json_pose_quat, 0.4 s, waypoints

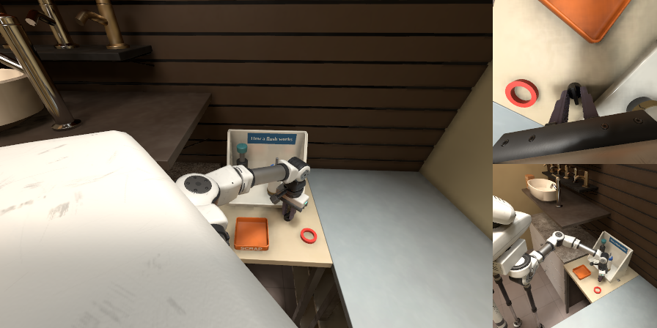R 677 352 879, 1 1 -100, -12 99 1, 22. Base. Head 50 36. Camera 226 67 1493, 52 62 -59, 77 -64 0
{"arm": {"position": [0.677, 0.352, 0.879], "rotation": [0.004, -0.061, 0.998, 0.004], "gripper": 0.022}, "base": [0.000, 0.000, 0.000], "head": [0.876, 0.632]}

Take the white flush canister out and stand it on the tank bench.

{"arm": {"position": [0.677, 0.352, 0.905], "rotation": [0.004, -0.057, 0.998, 0.004], "gripper": 0.062}}
